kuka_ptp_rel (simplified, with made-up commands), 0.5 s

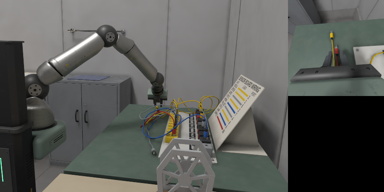R joints 55 49 7 83 53 33 86, 566 -462 55, 64 2 -77, 2 -100 0, 24. Torso joints 520. Base. Camera -896 -620 413, 97 16 -21, 17 -98 3

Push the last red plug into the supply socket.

PTP_REL {A1 8.39, A2 6.35, A3 12.10, A4 0.77, A5 11.17, A6 -6.14, A7 -17.76}
